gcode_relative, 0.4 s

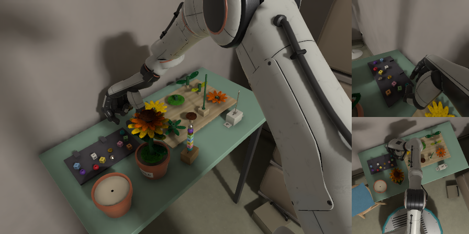R 722 -63 807, -18 29 -94, 84 54 0, 9, tips 25 45 155, 25 88 157, 9 62 105, -14 57 94, -30 56 85. Base. Camera 156 181 1368, 57 -48 -67, -65 -76 -2

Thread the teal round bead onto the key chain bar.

G91 G1 X3.6 Y10.2 Z-24.6 A0.0 B0.0 C0.0 S8.6
